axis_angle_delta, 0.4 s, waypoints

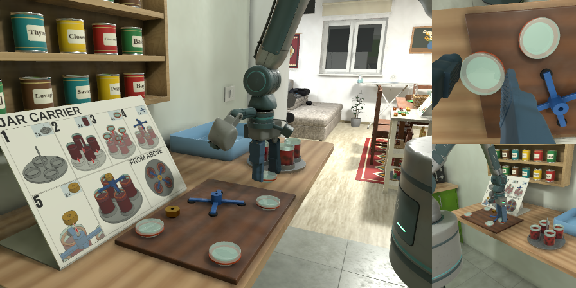R 483 -104 67, 0 0 -100, 50 86 0, 56. Base. Camera 346 700 361, 29 -92 -25, -95 -30 0

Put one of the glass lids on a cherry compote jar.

position: 1.8 -14.6 7.3; rotation: 0.01 0.06 1.00 5.7; gripper: 4.5
base: 0.0 0.0 0.0
